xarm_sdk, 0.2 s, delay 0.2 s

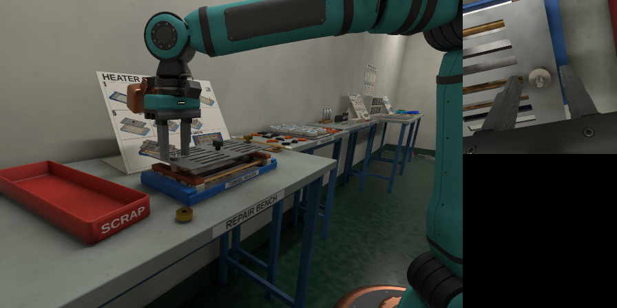R 363 586 90, 0 0 -100, -46 89 0, 44. Camera -136 673 217, 89 -39 -25, -40 -92 3
arm.set_servo_cartesian([363.3, 586.3, 90.1, 180.0, -0.3, -152.5])
arm.set_gripper_position(339)

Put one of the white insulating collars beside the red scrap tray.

arm.set_servo_cartesian([362.9, 586.6, 84.2, 179.9, -0.2, -152.5])
